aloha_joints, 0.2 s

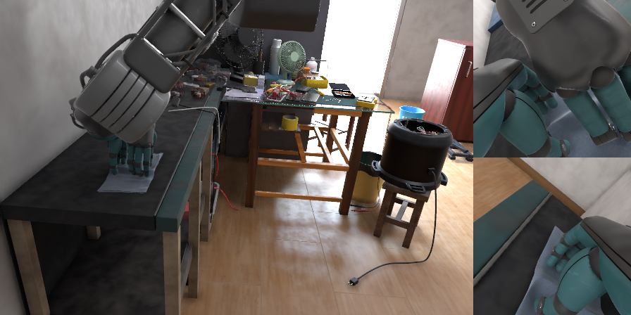R joints 33 36 -85 105 54 -41 -27, 290 5 645, 0 0 -100, -3 100 0, 45, tips 15 17 124, 21 76 125, 4 77 126, -13 77 122. L joints 36 33 -78 94 65 -42 -37, 370 3 646, 0 -1 -100, -3 100 -1, 45, tips 15 -17 124, 21 -76 125, 4 -76 125, -12 -77 122. Torso joints 312. Base. Camera 57 886 1097, -1 -91 -42, -100 -2 6
[0.621, 0.570, -1.370, 1.645, 1.142, -0.733, -0.654, 0.47, 0.015, -0.017, 0.124, 0.021, -0.076, 0.125, 0.004, -0.076, 0.125, -0.012, -0.077, 0.122, 0.577, 0.627, -1.475, 1.830, 0.936, -0.720, -0.466, 0.46, 0.015, 0.017, 0.124, 0.021, 0.076, 0.125, 0.004, 0.077, 0.126, -0.013, 0.077, 0.122, 0.312, 0.000, 0.000, 0.000]

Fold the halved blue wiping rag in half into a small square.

[0.620, 0.569, -1.370, 1.642, 1.143, -0.731, -0.657, 0.43, 0.015, -0.023, 0.123, 0.021, -0.074, 0.125, 0.004, -0.075, 0.125, -0.012, -0.074, 0.122, 0.575, 0.633, -1.477, 1.830, 0.938, -0.715, -0.472, 0.24, 0.015, 0.030, 0.122, 0.021, 0.069, 0.124, 0.004, 0.072, 0.124, -0.013, 0.074, 0.122, 0.312, 0.000, 0.000, 0.000]
